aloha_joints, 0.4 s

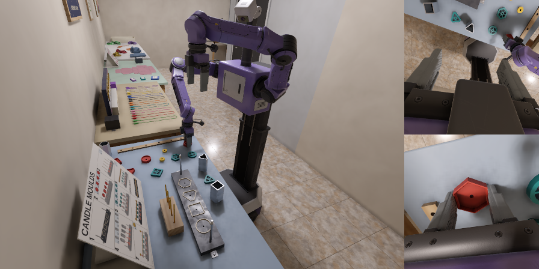R joints 101 14 52 101 78 63 -105, 425 -26 18, 0 0 -100, 17 98 0, 50. L joints 151 29 47 77 2 -123 74, 505 217 469, 0 0 -100, 0 -100 0, 94. Torso joints 766. Base. Camera 903 902 718, -45 -72 -52, -86 52 3
[2.637, 0.509, 0.820, 1.340, 0.032, -2.145, 1.286, 1.00, 1.770, 0.240, 0.916, 1.762, 1.369, 1.103, -1.838, 0.54, 0.766, 0.000, 0.000, 0.000]

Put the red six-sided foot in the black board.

[2.638, 0.508, 0.820, 1.340, 0.033, -2.145, 1.287, 1.00, 1.867, 0.317, 0.945, 1.872, 1.392, 1.161, -1.733, 0.47, 0.766, 0.000, 0.000, 0.000]
